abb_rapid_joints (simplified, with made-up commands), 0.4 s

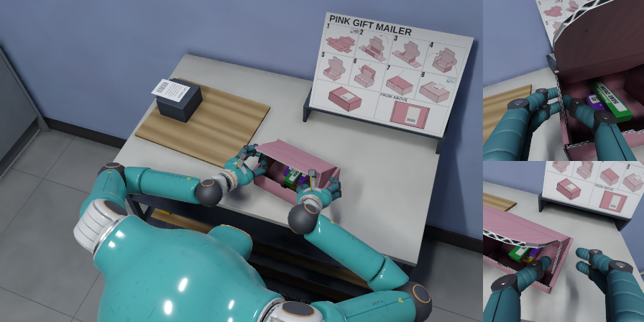R joints 53 44 -51 134 15 -91 143, 475 -85 989, 81 16 -56, 33 -92 22, 37, tips 0 -27 145, 12 27 147, -12 27 147. L joints 41 48 -55 131 -14 -76 151, 499 120 968, 95 -14 -29, -21 -95 -23, 0, tips 0 5 144, 12 -12 147, -12 -8 145. Torso joints 485. Base. Camera -239 -370 2129, 47 37 -80, 52 -85 -8
T_ROB_R: MoveAbsJ [53.3,44.0,-50.9,134.3,14.8,-90.9,142.8], v10, fine, tool0;
T_ROB_R: g_MoveTo 36.8;
T_ROB_R: Set_thumb [0.0,-27.3,145.2];
T_ROB_R: Set_index [11.5,26.6,146.8];
T_ROB_R: Set_middle [-11.5,26.7,146.6];
T_ROB_L: MoveAbsJ [41.3,47.5,-55.4,131.0,-14.4,-75.5,150.8], v10, fine, tool0;
T_ROB_L: g_MoveTo 0.0;
T_ROB_L: Set_thumb [0.0,5.1,144.0];
T_ROB_L: Set_index [11.5,-12.1,146.6];
T_ROB_L: Set_middle [-11.5,-7.7,144.5];
Set_torso [484.9];
Set_base [0.0,0.0,0.0];

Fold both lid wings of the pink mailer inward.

T_ROB_R: MoveAbsJ [56.1,51.1,-32.2,128.4,58.7,-94.0,135.5], v200, fine, tool0;
T_ROB_R: g_MoveTo 37.1;
T_ROB_R: Set_thumb [0.0,-27.1,144.9];
T_ROB_R: Set_index [11.5,26.5,146.9];
T_ROB_R: Set_middle [-11.5,26.8,146.4];
T_ROB_L: MoveAbsJ [41.4,47.7,-55.5,131.0,-14.4,-75.4,150.6], v10, fine, tool0;
T_ROB_L: Set_thumb [0.0,-10.9,135.1];
T_ROB_L: Set_index [11.5,15.7,132.2];
T_ROB_L: Set_middle [-11.5,-2.2,142.3];
Set_base [0.0,0.2,0.0];
